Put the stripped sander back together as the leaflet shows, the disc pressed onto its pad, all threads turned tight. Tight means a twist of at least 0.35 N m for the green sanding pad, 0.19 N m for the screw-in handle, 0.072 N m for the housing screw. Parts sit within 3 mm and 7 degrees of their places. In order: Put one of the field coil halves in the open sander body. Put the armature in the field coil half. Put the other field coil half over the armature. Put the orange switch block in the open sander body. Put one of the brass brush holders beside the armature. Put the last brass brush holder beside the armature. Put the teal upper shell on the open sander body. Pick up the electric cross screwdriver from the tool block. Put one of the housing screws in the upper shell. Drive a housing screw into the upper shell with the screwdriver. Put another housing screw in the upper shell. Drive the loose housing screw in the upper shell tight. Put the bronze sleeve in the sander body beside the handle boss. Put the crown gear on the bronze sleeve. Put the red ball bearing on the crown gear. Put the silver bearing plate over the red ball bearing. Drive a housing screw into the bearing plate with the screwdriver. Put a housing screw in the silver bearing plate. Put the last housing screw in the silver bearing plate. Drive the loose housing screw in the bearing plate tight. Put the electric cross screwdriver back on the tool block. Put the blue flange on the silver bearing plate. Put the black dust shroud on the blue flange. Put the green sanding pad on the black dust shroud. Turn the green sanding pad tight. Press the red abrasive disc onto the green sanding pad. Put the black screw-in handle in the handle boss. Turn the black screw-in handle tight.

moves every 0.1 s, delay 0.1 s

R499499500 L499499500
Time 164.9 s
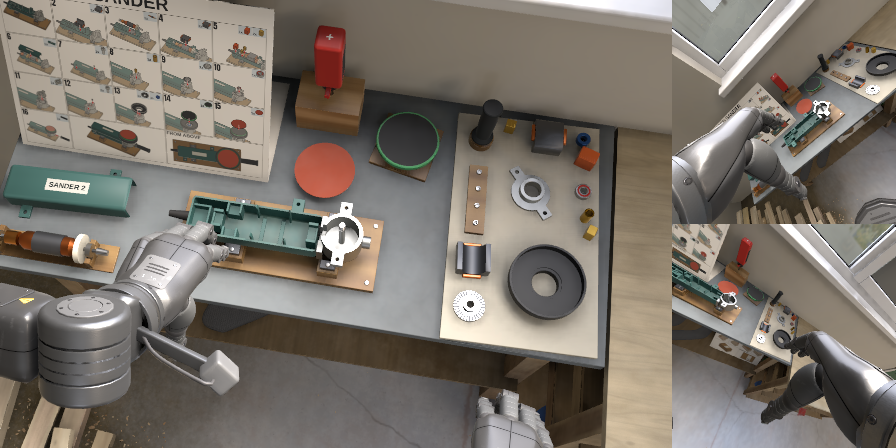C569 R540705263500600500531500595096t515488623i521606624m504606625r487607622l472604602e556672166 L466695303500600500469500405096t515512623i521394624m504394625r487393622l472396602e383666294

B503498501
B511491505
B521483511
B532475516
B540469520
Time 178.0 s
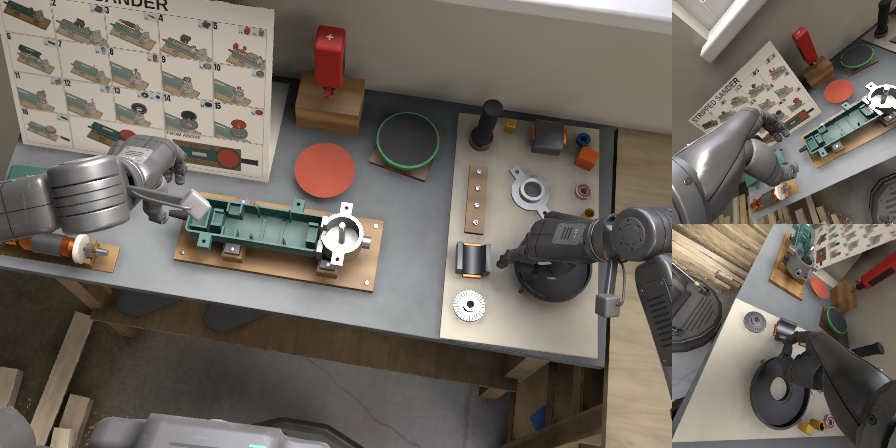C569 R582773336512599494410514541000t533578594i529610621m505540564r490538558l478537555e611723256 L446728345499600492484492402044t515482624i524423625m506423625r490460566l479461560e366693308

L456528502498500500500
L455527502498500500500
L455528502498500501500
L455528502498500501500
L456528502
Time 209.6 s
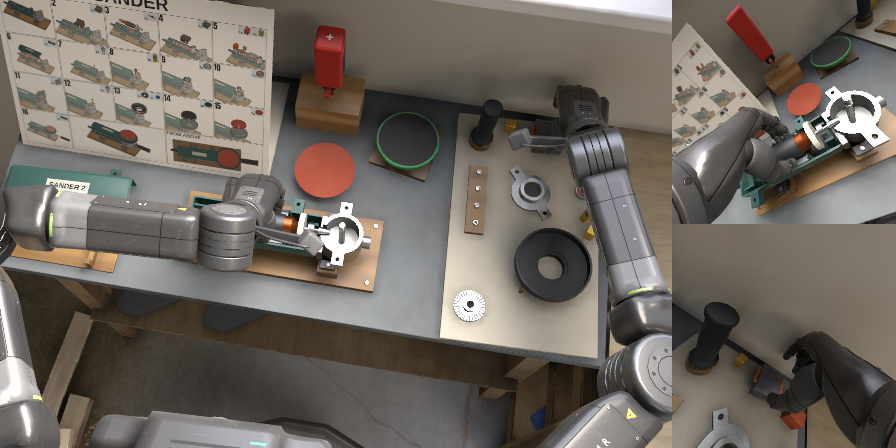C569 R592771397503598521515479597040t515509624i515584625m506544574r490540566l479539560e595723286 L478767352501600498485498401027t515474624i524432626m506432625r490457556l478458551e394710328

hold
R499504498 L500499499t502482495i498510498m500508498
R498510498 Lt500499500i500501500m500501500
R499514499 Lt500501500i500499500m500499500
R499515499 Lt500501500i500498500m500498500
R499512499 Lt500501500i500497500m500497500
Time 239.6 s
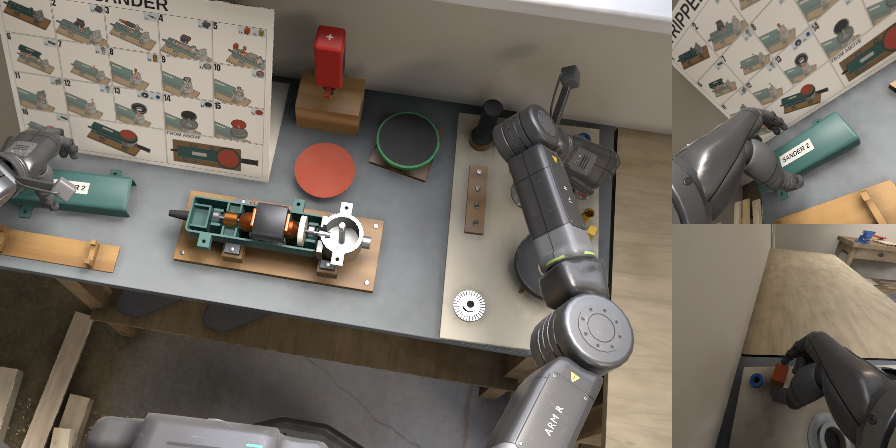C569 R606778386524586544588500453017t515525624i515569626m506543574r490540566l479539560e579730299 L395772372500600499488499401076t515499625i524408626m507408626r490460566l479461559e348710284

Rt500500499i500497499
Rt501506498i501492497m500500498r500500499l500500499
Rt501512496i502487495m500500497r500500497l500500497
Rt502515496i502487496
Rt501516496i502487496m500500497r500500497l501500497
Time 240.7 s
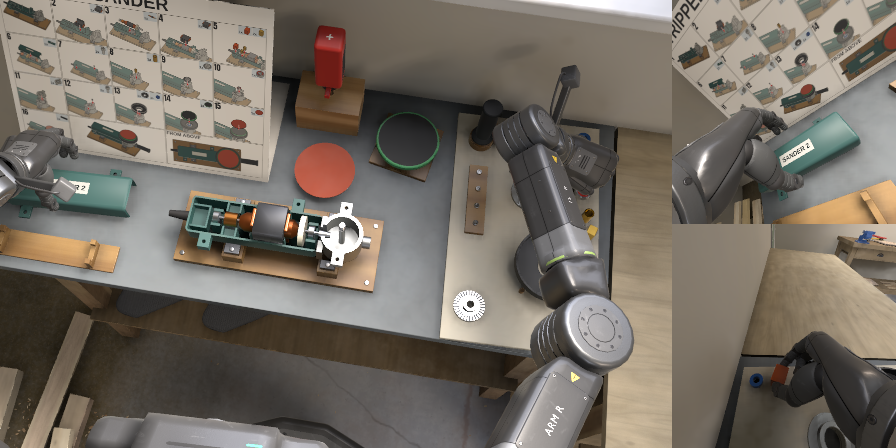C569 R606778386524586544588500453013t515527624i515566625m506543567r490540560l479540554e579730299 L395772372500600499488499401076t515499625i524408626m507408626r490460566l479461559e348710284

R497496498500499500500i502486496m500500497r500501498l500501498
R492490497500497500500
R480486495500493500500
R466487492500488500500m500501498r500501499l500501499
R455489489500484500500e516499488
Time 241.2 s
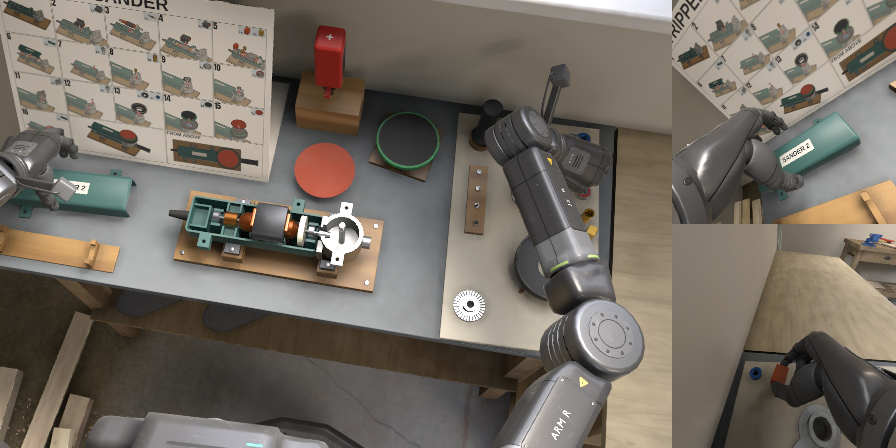C569 R600774385520586546591500460013t515527624i515566625m506543564r490541557l478541552e581729297 L395772372500600499488499401076t515499625i524408626m507408626r490460566l479461559e348710284

R452489489500482500500e514497490
R450489489500482501500m500501500r499501499
R450488490500482501500
R450488490500481500500
R451489490500481500500e501497500
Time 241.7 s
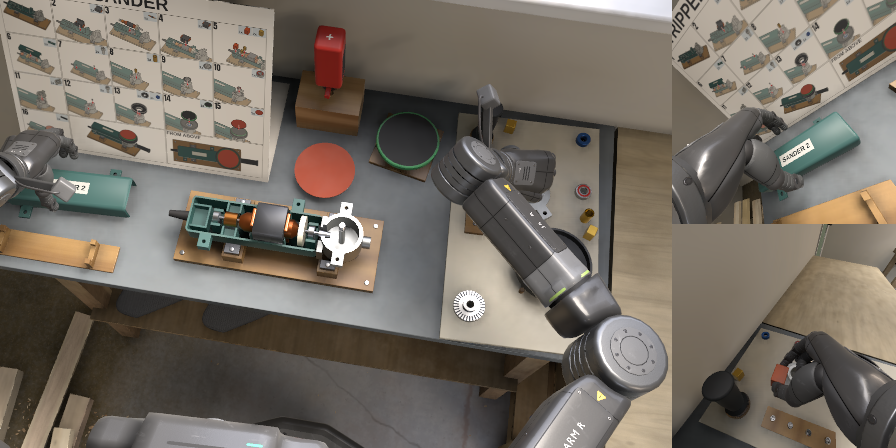C569 R573769380505586550600500491014t515527624i515566625m506545563r490542556l478542551e588729292 L395772372500600499488499401076t515499625i524408626m507408626r490460566l479461559e348710284

R450489489500482500500e499496502
R451488489500482501500e496497504
R450489490499482501500e495498505
R450489490499481500500e493497507
R450489490500481500500e491497509
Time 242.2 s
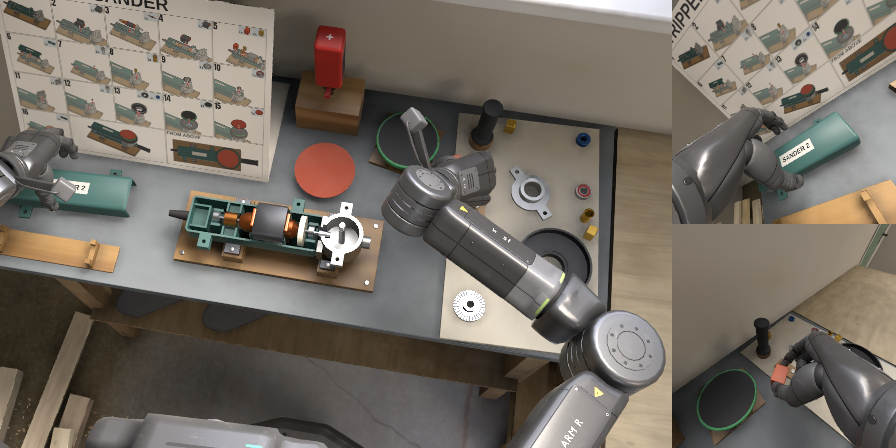C569 R546763375488587548597500524014t515527624i515566625m506545563r490542556l478542551e587728293 L395772372500600499488499401076t515499625i524408626m507408626r490460566l479461559e348710284

R450488490500482500500e491497509
R450488490500482501500e488497511
R451488490500482501500e487497511
R451489490500481500500e485497512
R451488490500482500500e483496512
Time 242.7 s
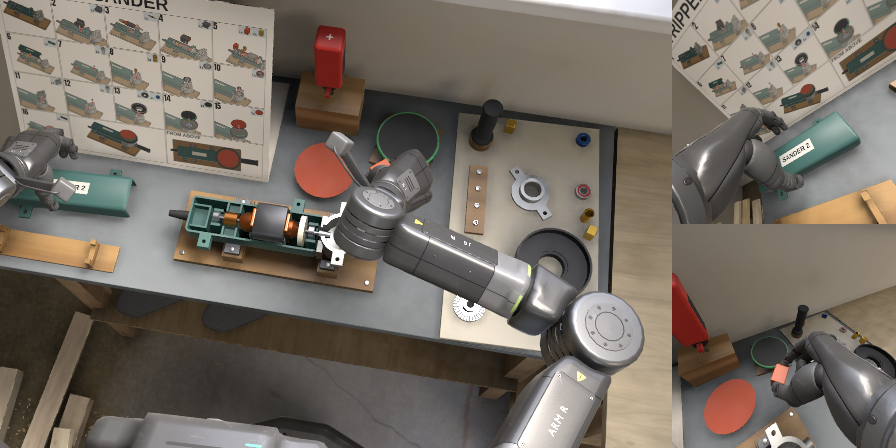C569 R519758370473587542584500555014t515527624i515566625m506545563r490542556l478542551e581726299 L395772372500600499488499401076t515499625i524408626m507408626r490460566l479461559e348710284

R450488490500482501500e481495513
R450488491500482501500e480495513
R451489491500481500500e479496513
R451488491501482500500e478495513
R451488490500482500500e477495512
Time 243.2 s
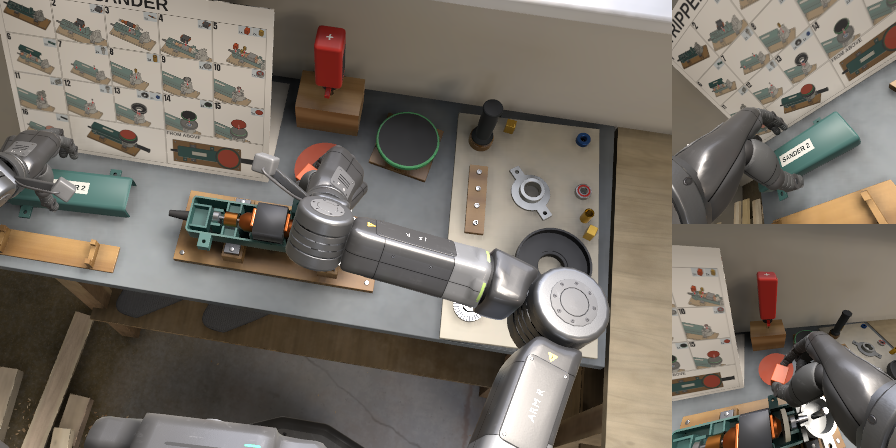C569 R491752365461587530561500579014t515527624i515566625m506545563r490542556l478542551e571724305 L395772372500600499488499401076t515499625i524408626m507408626r490460566l479461559e348710284

R450488490500482501500e474494512
R450487491500482501500e473493511
R450489491500481500500e472494511
R451495491500482500500e472497509
R455506491500484501500e474504506
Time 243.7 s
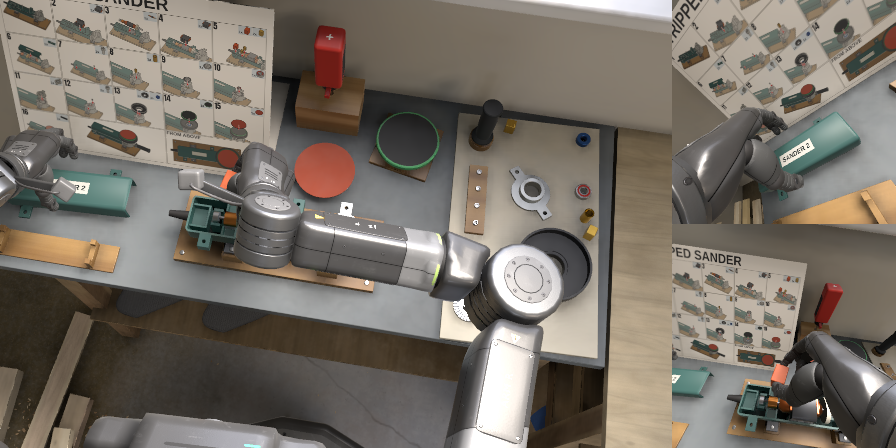C569 R461747359453587514528500596014t515527624i515566625m506545563r490542556l478542551e554720313 L395772372500600499488499401076t515499625i524408626m507408626r490460566l479461559e348710284

R466519493501488501500e481511503
R482531496501493500500
R494533498500497500500
R499523499500499501500
R501513498
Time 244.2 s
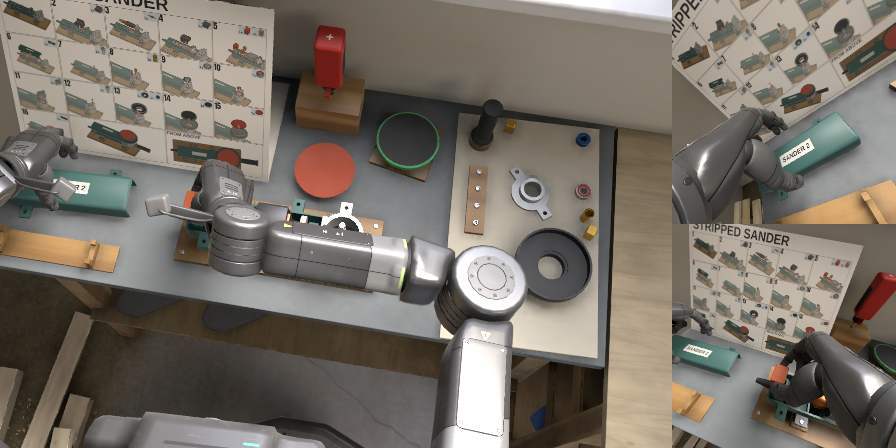C569 R451759357451587508516500599014t515527624i515566625m506545563r490542556l478542551e549726313 L395772372500600499488499401076t515499625i524408626m507408626r490460566l479461559e348710284

hold
R501500499
hold
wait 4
R503499498504500499500
R504500496508500498500
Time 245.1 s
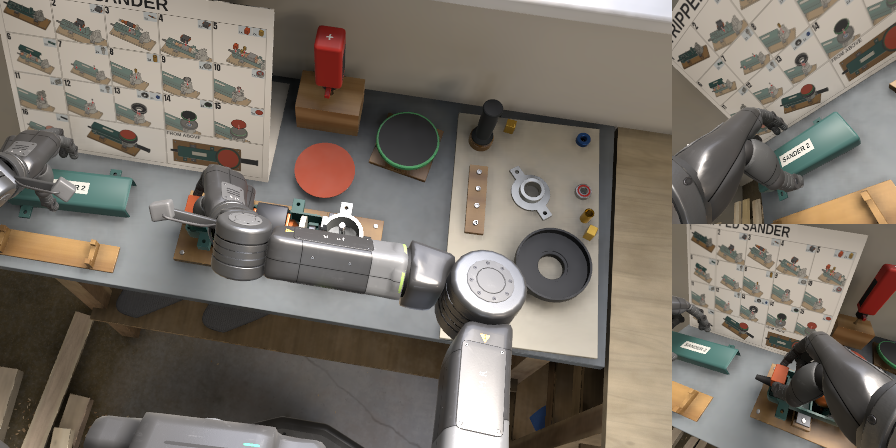C569 R451762357451587508516500599014t515527624i515566625m506545563r490542556l478542551e549729312 L395772372500600499488499401076t515499625i524408626m507408626r490460566l479461559e348710284

R503502495510500498500
R502503495510500499500
R500503496508500499500e499502499
R499502498505500499500
R498499499
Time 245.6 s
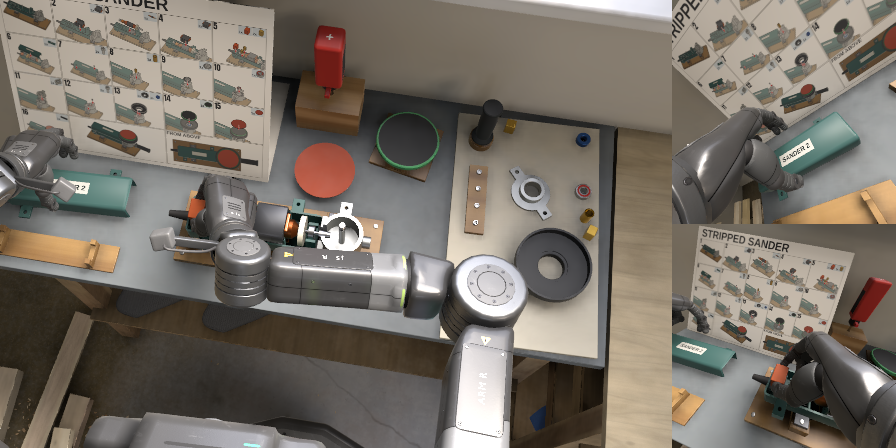C569 R452764356453586521516485597014t515527624i515566625m506545563r490542556l478542551e550731311 L395772372500600499488499401076t515499625i524408626m507408626r490460566l479461559e348710284

R498500499
R499501499
R500502499
R501501497499500501500
R501499496497500501500
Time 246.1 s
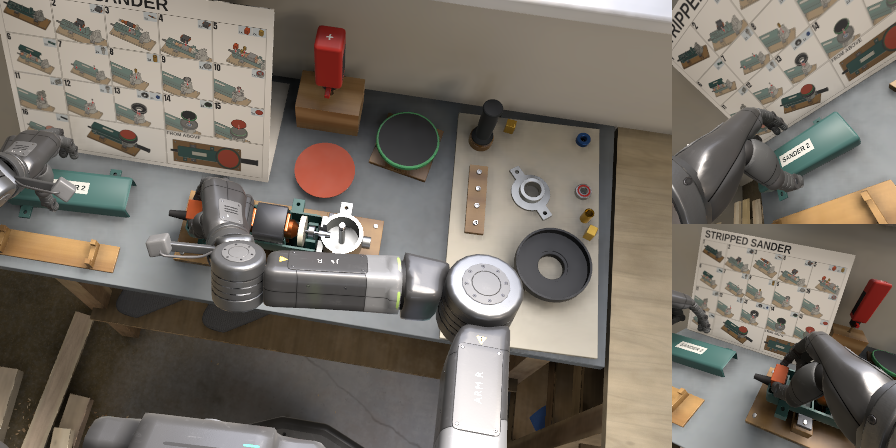C569 R451764356454586523516483597014t515527624i515566625m506545563r490542556l478542551e549731311 L395772372500600499488499401076t515499625i524408626m507408626r490460566l479461559e348710284

R501499499493500501500
R501500502489500502500
R502501503488500502500
R502501503490500502500t503514496r500501500
R502501502494500501500
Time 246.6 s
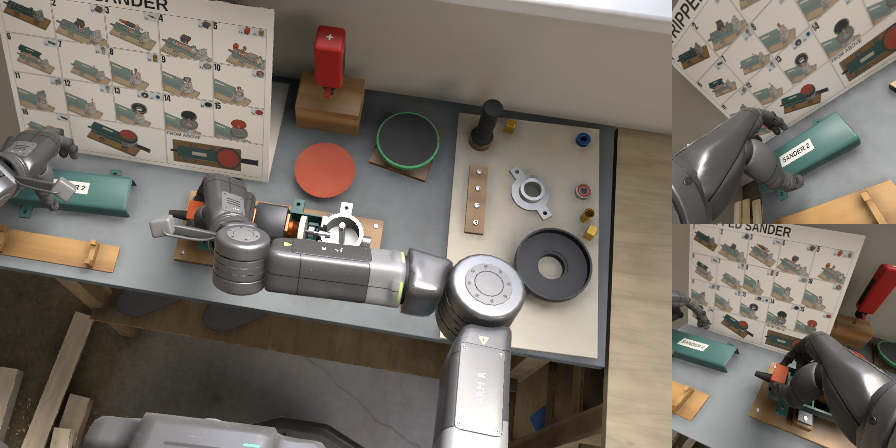C569 R452765356451587509517499599014t515527624i515566625m506545563r490542556l478542551e549731311 L395772372500600499488499401076t515499625i524408626m507408626r490460566l479461559e348710284

R502501500
R502501499
hold
R501499499
hold
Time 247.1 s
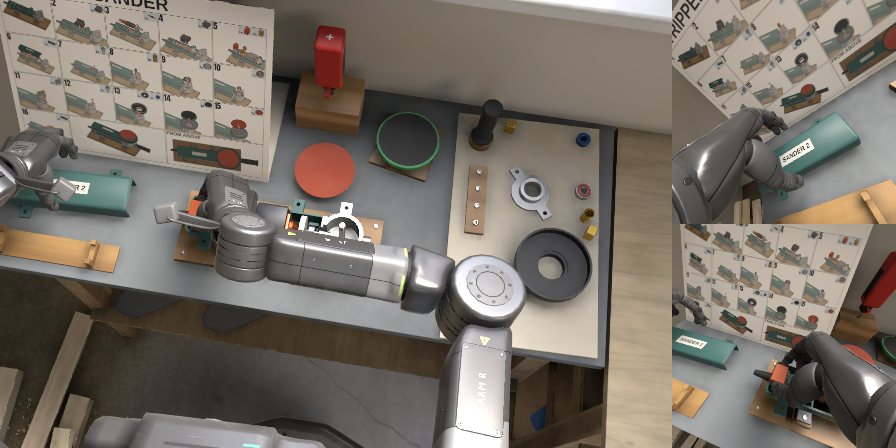C569 R452766357451587506517502599014t516527624i515566625m506545563r490543556l478542551e549731311 L395772372500600499488499401076t515499625i524408626m507408626r490460566l479461559e348710284

Rt500511498i501490498
Rt500504499i500496499
Rt500499500i500501500
Rt500499500
Rt500498500i500502500
Rt500498500i500502500
Rt500497500i500503500
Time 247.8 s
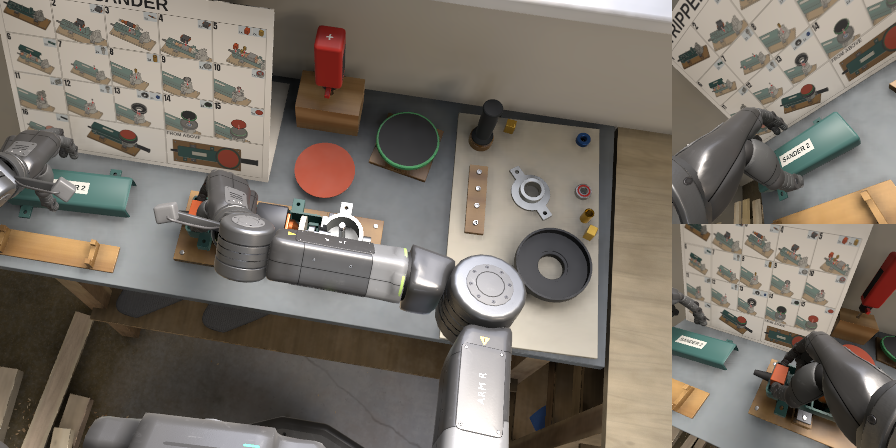C569 R452766357451587506517502599017t515525624i515569625m506545563r490543556l478542551e549731311 L395772372500600499488499401076t515499625i524408626m507408626r490460566l479461559e348710284

Rm500499502r500499501l500499501
Rt500498500i500502500m500499505r500498504l500500503
Rm500498507r500499504l500499504
Rt500499500i500501500m500499507r500499507l501497504
Rm500500506l501498504
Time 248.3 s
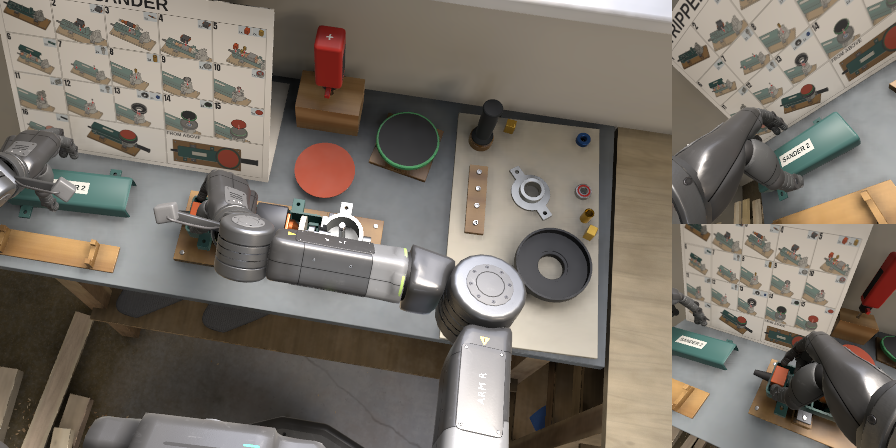C569 R452766357451587506517502599021t515522624i515572625m506544567r490541559l478541554e549731311 L395772372500600499488499401076t515499625i524408626m507408626r490460566l479461559e348710284

Rm500500502r500499505l500500503
Rm500500502r500500502l500501503
R501497499m500500502r500500502l501500502
R504490500l501500501e502492502
R510483502501500500500l501499501e507487502
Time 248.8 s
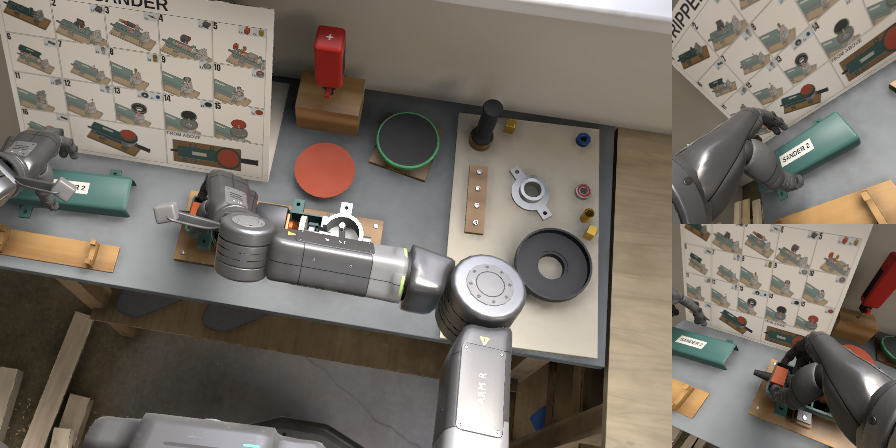C569 R452766357451587506517502599022t515521624i515573625m506543573r490540565l478540559e549731311 L395772372500600499488499401076t515499625i524408626m507408626r490460566l479461559e348710284

R525482508501501499500
R540486512501502498500
R549489515502502498500
R550491516502502498500e535491489
R549490516502502497500e533489488
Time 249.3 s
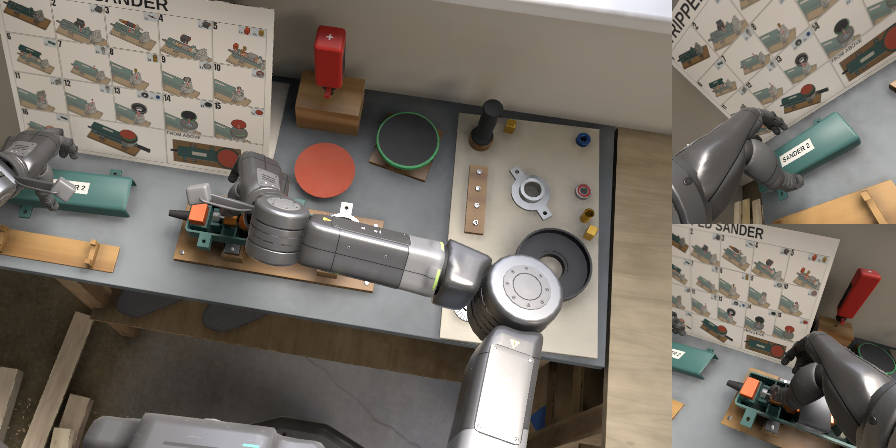C569 R467759362453588509519500598022t515521624i515573625m506543574r490540566l479539560e561726309 L395772372500600499488499401076t515499625i524408626m507408626r490460566l479461559e348710284

R549489516502502497500e531489487
R550489516502502498500e530491485
R550491516501502498500
R550490516501502497500
R549490516502502497500
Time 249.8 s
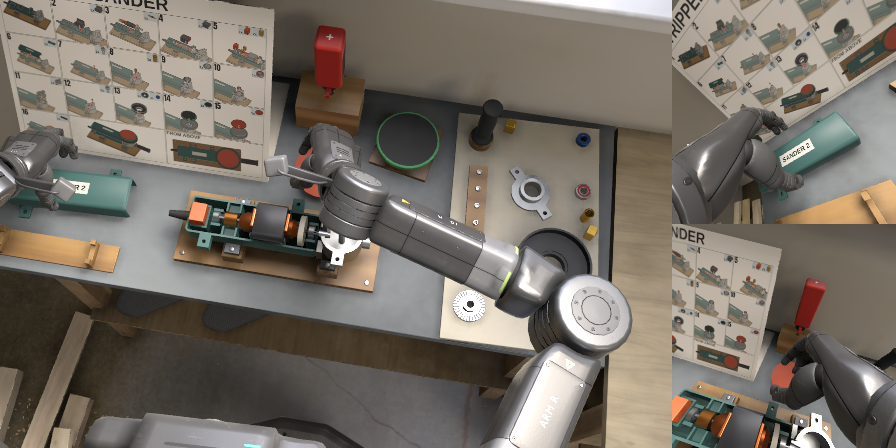C569 R493754371457589513522496597022t515521624i515573625m506543574r490540566l479539560e578721302 L395772372500600500488499401076t515499625i524408626m507408626r490460566l479461559e348710284

R549490516502502498500
R550491516502502498500e520491485
R550490516502502498500
R550489516502502497500
R550490516502502497500
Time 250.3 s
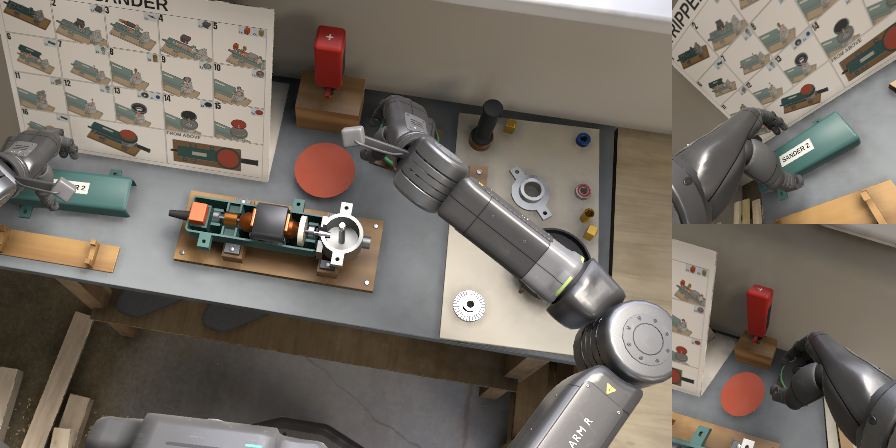C569 R519750381462591518525492596022t515521624i515573625m506543574r490540566l479539560e589717294 L395772372500600499488499401076t515499625i524408626m507408626r490460566l479461559e348710284

R550490516502502498500
R549490516502502498500
R550490516502502497500e508492492
R549490516502502497500
R550491516502502498500
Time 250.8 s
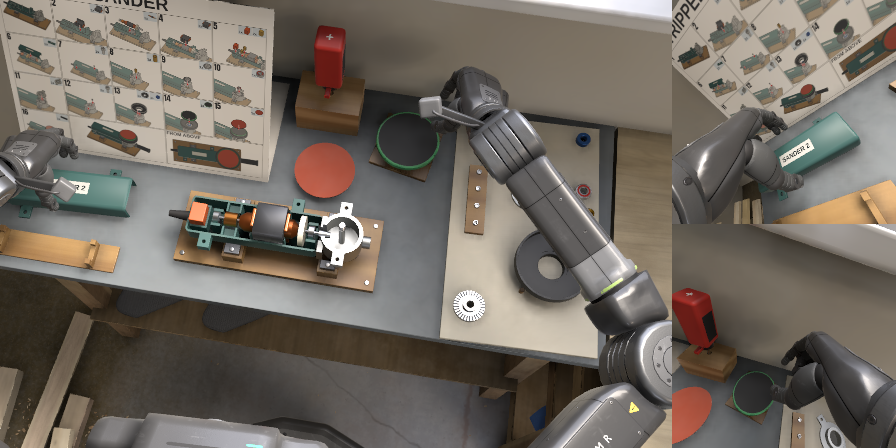C569 R548745391467592522528487595022t515521624i515573625m506543574r490540566l479539560e595714288 L395772372500600499488499401076t515499625i524408626m507408626r490460566l479461559e348710284

R549497516502502498500
R548504515502502498500
R541516513501502498500
R534527511501502498500
R524535507e497513502
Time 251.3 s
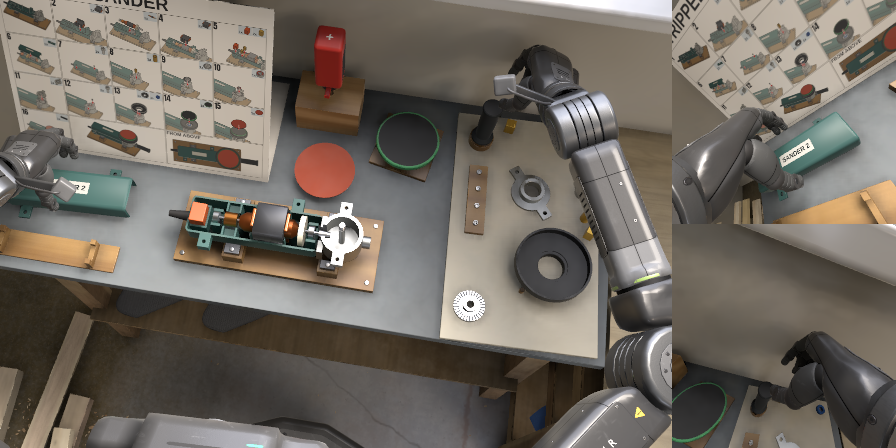C569 R570746399471592525531484594022t515521624i515573625m506543574r490540566l479539560e595715287 L395772372500600500488499401076t515499625i524408626m507408626r490460566l479461559e348710284

R515540504501501499500e497514501
R508541501
R503538500
R501528499
R500518499
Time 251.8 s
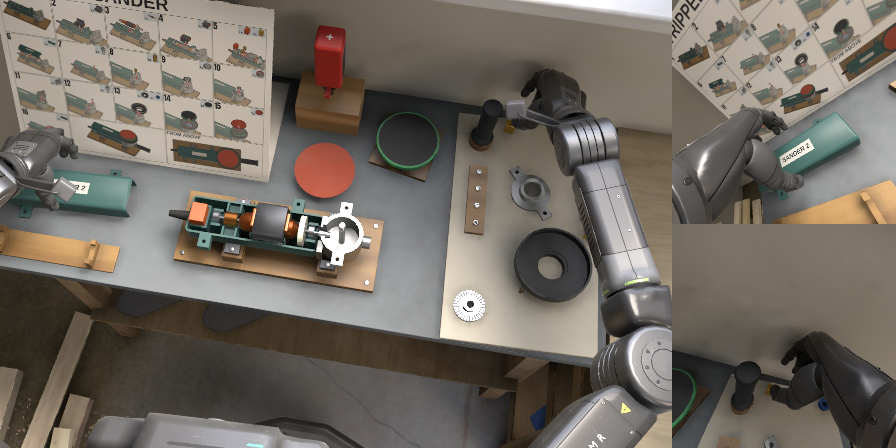C569 R578767402473593526531483593022t515521624i515573625m506543574r490540566l479539560e593723288 L395772372500600499488499401076t515499625i524408626m507408626r490460566l479461559e348710284

R500508499
hold
hold
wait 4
Rt500504500i500495500
Ri501495499r500500499l500500499
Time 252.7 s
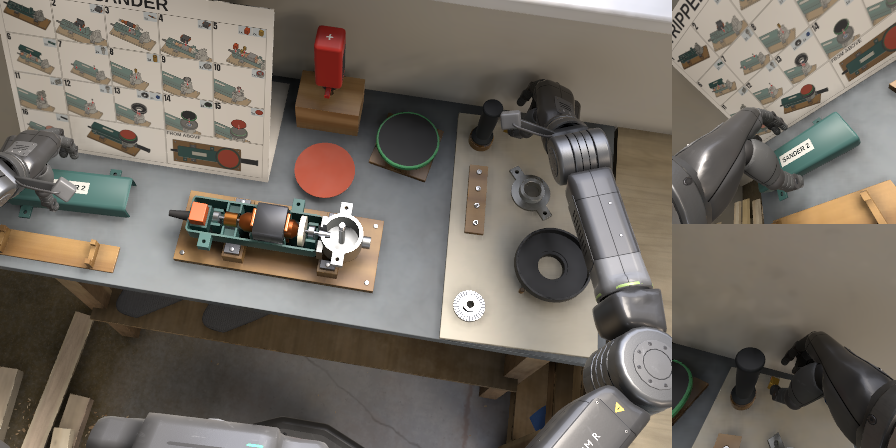C569 R578772402473593526532483593022t515521624i515573625m506543574r490540566l479539560e593726288 L395772372500600499488499401076t515499625i524408626m507408626r490460566l479461559e348710284

Rt500501500i500498500r500500499l500501500
Rt500501500i500498500
Rt500505499i500494499m500500499r500500499l500500499
Rt500501500i500499500m500501500r500500501l500499500
Rt500506499i500495499m500500499r500500499l500500499
Rt500499501i500502501m500500501r500500501l500500501
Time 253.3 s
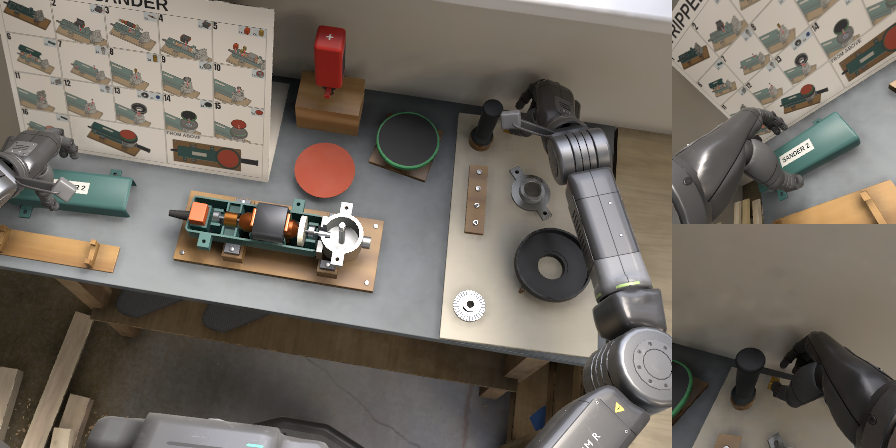C569 R578772402473593526532483593013t515527624i515567625m506544574r490540566l478539559e593726288 L395772372500600499488499401076t515499625i524408626m507408626r490460566l479461559e348710284

R500503499t500503500i500497500m499500500r500500499l501500500
R499512499t500497501i500502501m500500501r500500501
R499517499
R500516499
R501510500
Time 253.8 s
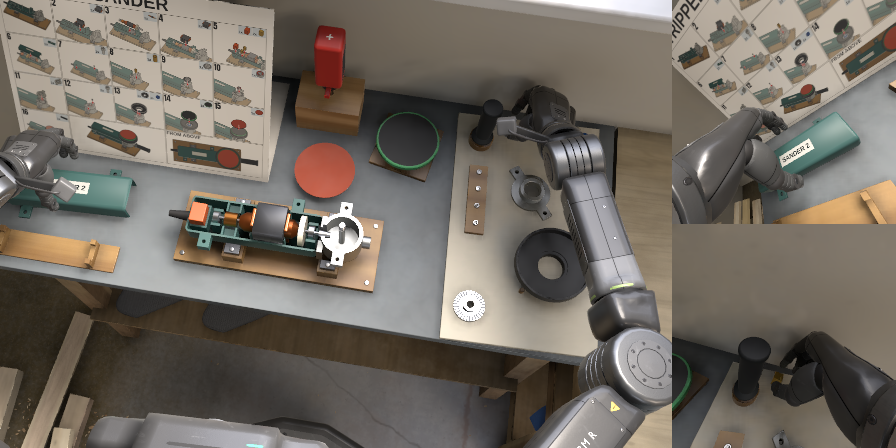C569 R577777402473593526532483593014t515526625i516567626m506543574r490540566l479539559e592728288 L395772372500600499488499401076t515499625i524408626m507408626r490460566l479461559e348710284

hold
R500500499
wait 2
Rt500506500i500494500
hold
Rt500506500i500493500
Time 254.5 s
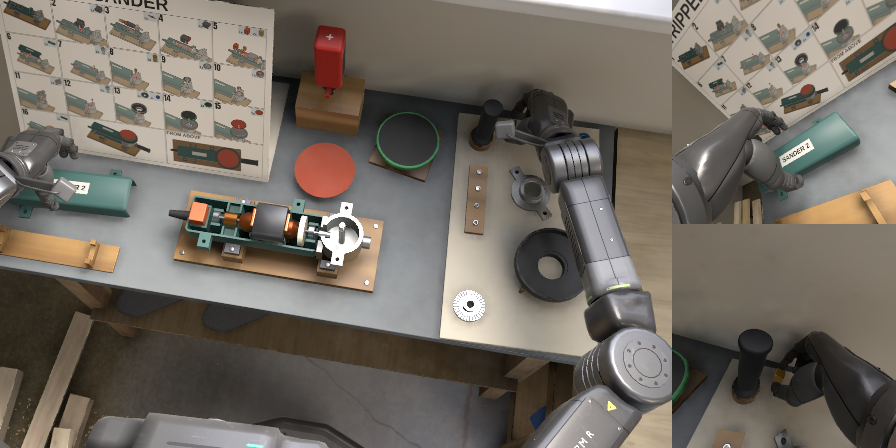C569 R577779402473593526532483593013t515527625i516566626m506543574r490540566l479539559e591729289 L395772372500600499488499401076t515499625i524408626m507408626r490460566l479461559e348710284

Rt499505500i500493500
Rt500505500i501493500
Rt500505500
Rt500504499i501494498
Rt501508497i502490496m500500497r500500498l500500498
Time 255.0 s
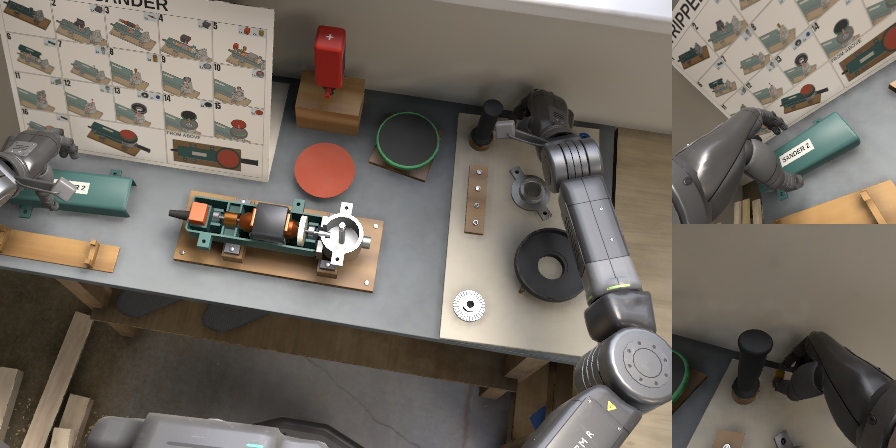C569 R577779402473593526532483593003t515533625i516559627m506543574r490540566l479539559e591729289 L395772372500600499488499401076t515499625i524408626m507408626r490460566l479461559e348710284

Rt501512495i502487494r500500497
Ri501489496m500500497l501500497
Rt501514495i501488496m500500497r500500497
Rt502513496m500500497r500500497l501501497
Rm500500497
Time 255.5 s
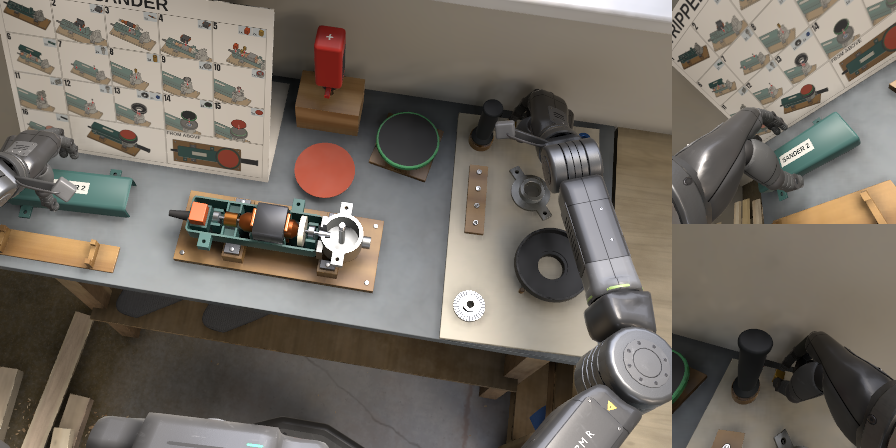C569 R577779402473593526532483593002t515534624i516557626m507544570r490540562l479539556e591729289 L395772372500600499488499401076t515499625i524408626m507408626r490460566l479461559e348710284

Rm500500497r500500497l500500498
Rm500500497l500500498
R501493499m500500497r500501497l500500498
R501482499
R500468496m500500497r500501498l500501499e508484497
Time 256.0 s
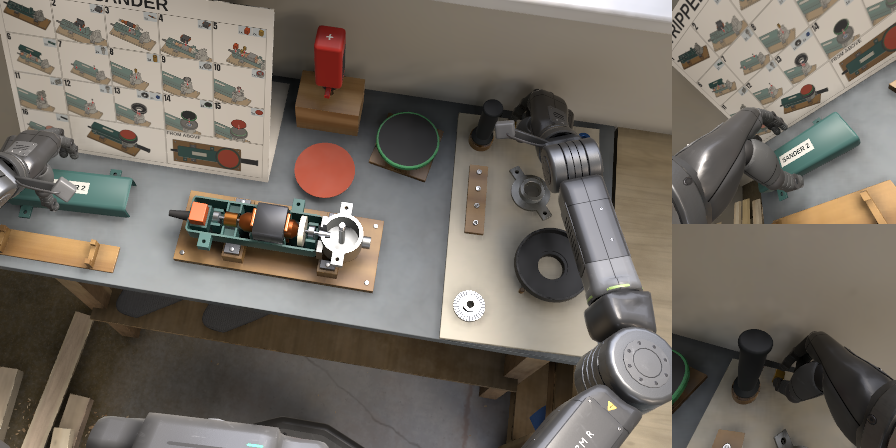C569 R577779402473593526532483593002t515533624i516557626m507544566r490540559l479540553e591729288 L395772372500600499488499401076t515499625i524408626m507408626r490460566l479461559e348710284

R499458492e512479492
R498454483
R495457472m500501499r499501499l500501499
R487465466500499500500
R474476465
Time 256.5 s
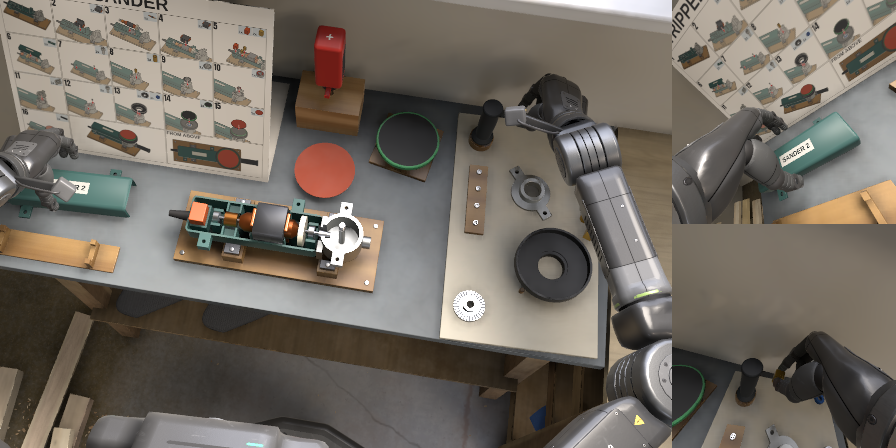C569 R576759395473593527532483593002t515533624i516557626m507544563r490541557l478541552e599720282 L395772372500600499488499401076t515499625i524408626m507408626r490460566l479461559e348710284

R461486468499498501500r500502499
R452494475498498501500
R448500481498497501500e497499505
R447501483498497501500e493499511
R447500482498498500500e491501514
